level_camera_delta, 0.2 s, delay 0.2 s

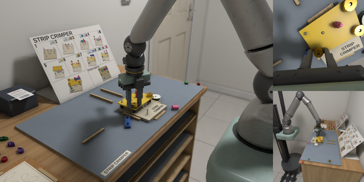R -3 423 791, 0 100 0, 88 0 47, 33. Base. Camera 486, 1 43 90, 100 -1 0

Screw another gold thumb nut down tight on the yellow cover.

R500500500500395500500
